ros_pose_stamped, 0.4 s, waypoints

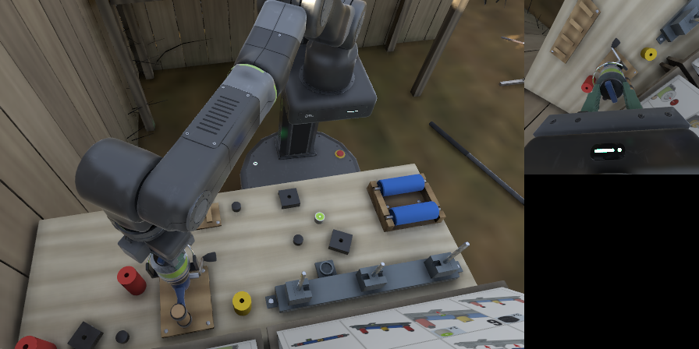R 631 -439 190, 0 0 -100, 64 77 0, 40. Camera 868 -321 750, -55 9 -83, 14 99 1
pose: {position: {x: 0.6312, y: -0.4386, z: 0.1902}, orientation: {x: 0.340, y: 0.940, z: 0.000, w: 0.000}}
gripper: {position: 0.0397}

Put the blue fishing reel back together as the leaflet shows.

pose: {position: {x: 0.6308, y: -0.4385, z: 0.1904}, orientation: {x: 0.695, y: 0.719, z: 0.000, w: -0.001}}
gripper: {position: 0.0295}
